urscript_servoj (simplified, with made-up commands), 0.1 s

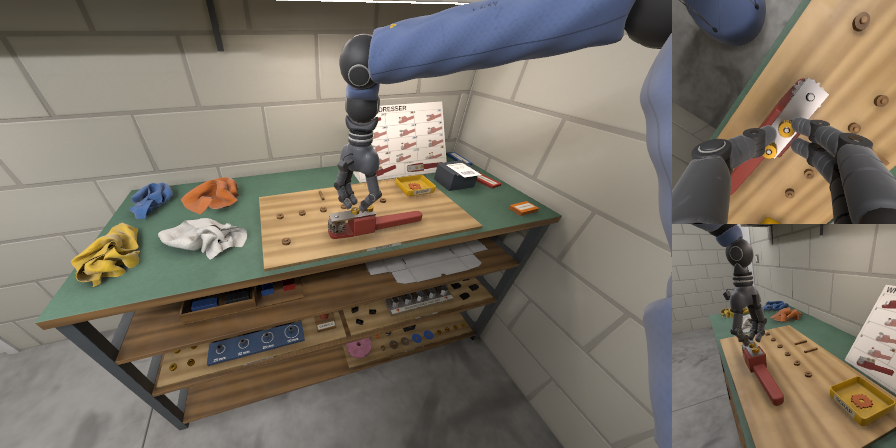R joints 125 30 -118 104 -74 26 118, 756 -149 116, 0 0 -100, 73 68 0, 19, tips 0 -21 176, 15 19 177, -15 21 178. Torso joints 522. Camera 143 -15 512, 79 -9 -60, -12 -99 0
servoj([2.1742, 0.5256, -2.0588, 1.8205, -1.2866, 0.4499, 2.0574])
rq_move(224)
set_thumb([0.000, -0.021, 0.176])
set_index([0.015, 0.019, 0.177])
set_middle([-0.015, 0.021, 0.178])
set_torso([0.522])

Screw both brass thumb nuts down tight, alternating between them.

servoj([2.2015, 0.5164, -2.0967, 1.8219, -1.2558, 0.4637, 1.6412])
rq_move(219)
set_thumb([0.000, -0.023, 0.176])
set_index([0.015, 0.021, 0.178])
